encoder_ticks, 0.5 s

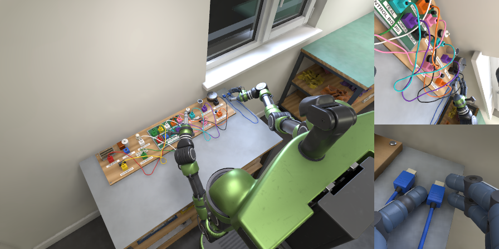R joints 34 41 40 62 -87 -3, 760 -447 817, 88 20 -42, 33 -91 24, 21, tips 0 -19 145, 12 18 147, -12 19 147. L joints -7 -2 136 38 -50 144, 564 68 1028, 69 -37 -62, 44 -47 76, 126, tips 0 75 145, 12 -74 147, -12 -74 147. Torso joints 537. Base. Camera -51 446 1995, 51 -33 -79, -56 -83 -2
2432,2512,2505,2750,1057,2014,21,0,-19,145,12,18,147,-12,19,147,1967,2028,3593,2484,1479,3691,126,0,75,145,12,-74,147,-12,-74,147,537,0,0,2048

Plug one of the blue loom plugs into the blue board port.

2431,2513,2500,2747,1059,2013,3,0,-10,145,12,9,147,-12,10,147,1966,2029,3593,2483,1478,3691,126,0,75,145,12,-74,147,-12,-75,147,537,0,0,2048
